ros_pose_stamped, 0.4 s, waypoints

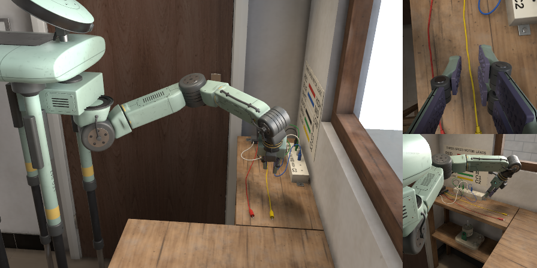R 812 36 117, 2 52 -85, 100 -3 1, 20. Base. Camera 777 -1150 769, -15 89 -42, 99 17 1
pose: {position: {x: 0.8116, y: 0.0365, z: 0.1166}, orientation: {x: -0.691, y: -0.670, z: -0.197, w: 0.187}}
gripper: {position: 0.0197}
base: {forward: 0.0000, left: 0.0000, turn_left: 0.000}

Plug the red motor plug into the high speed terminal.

pose: {position: {x: 0.7779, y: -0.0395, z: 0.0981}, orientation: {x: -0.646, y: -0.761, z: -0.039, w: 0.049}}
base: {forward: 0.0001, left: 0.0001, turn_left: 0.000}
